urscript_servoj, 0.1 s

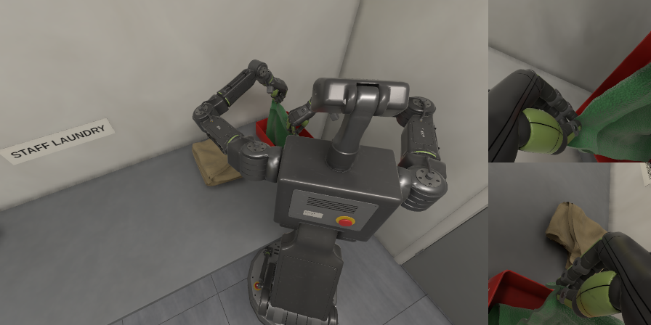R joints 92 11 -91 90 115 -57 -53, 393 123 234, 12 9 -99, -52 85 2, 0, tips 15 39 125, 22 51 126, 4 51 126, -13 47 122, -27 48 109. L joints 76 52 -61 91 88 -69 -27, 561 233 266, 14 8 -99, -53 85 0, 0, tips 18 -46 122, 17 -60 127, 3 -51 124, -13 -48 122, -27 -50 109. Torso joints 464. Base. Camera -408 115 973, 61 19 -77, 25 -97 -4
servoj([1.6047, 0.1942, -1.5943, 1.5655, 2.0068, -0.9912, -0.9276]) # right
rq_move(255) # right
set_thumb([0.015, 0.039, 0.125]) # right
set_index([0.022, 0.051, 0.126]) # right
set_middle([0.004, 0.051, 0.126]) # right
set_ring([-0.013, 0.047, 0.122]) # right
set_little([-0.027, 0.048, 0.109]) # right
servoj([1.3189, 0.9049, -1.0711, 1.5812, 1.5327, -1.2097, -0.4635]) # left
rq_move(255) # left
set_thumb([0.018, -0.046, 0.122]) # left
set_index([0.017, -0.060, 0.127]) # left
set_middle([0.003, -0.051, 0.124]) # left
set_ring([-0.013, -0.048, 0.122]) # left
set_little([-0.027, -0.050, 0.109]) # left
set_torso([0.464])
set_base([0.000, 0.000, 0.0000])

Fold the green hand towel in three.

servoj([1.5814, 0.2199, -1.5992, 1.5563, 2.0079, -1.0010, -0.9715]) # right
set_thumb([0.020, 0.073, 0.107]) # right
set_index([0.019, 0.030, 0.116]) # right
set_middle([0.005, 0.042, 0.121]) # right
servoj([1.3140, 0.8711, -1.0916, 1.5576, 1.5108, -1.1840, -0.4576]) # left
set_thumb([0.019, -0.070, 0.109]) # left
set_index([0.019, -0.037, 0.117]) # left
set_middle([0.004, -0.045, 0.120]) # left
set_little([-0.028, -0.051, 0.109]) # left
set_torso([0.463])
set_base([0.000, 0.000, 0.0001])
